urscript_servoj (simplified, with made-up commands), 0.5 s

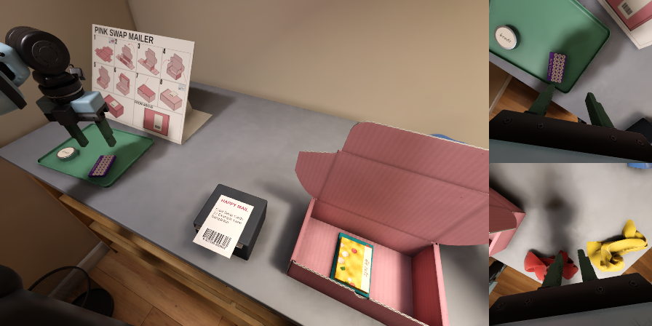R joints 135 80 -92 112 94 -97 -7, 442 -442 162, 7 -2 -100, 63 -78 6, 28. L joints 118 69 -81 89 90 -97 34, 517 473 116, -1 -1 -100, 24 -97 1, 60. Torso joints 358. Base. Head 14 46. Camera 209 20 460, 67 17 -72, 24 -97 0
right: servoj([2.3618, 1.3997, -1.6105, 1.9541, 1.6410, -1.6995, -0.1212])
right: rq_move(189)
left: servoj([2.0623, 1.1978, -1.4120, 1.5472, 1.5672, -1.6952, 0.5916])
left: rq_move(117)
set_torso([0.358])
set_base([0.000, 0.000, 0.0000])
set_head([0.2454, 0.8020])

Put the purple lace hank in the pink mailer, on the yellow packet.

left: servoj([1.9609, 1.2044, -1.4227, 1.4184, 1.5202, -1.5795, 0.4876])
set_base([0.000, 0.000, 0.0002])
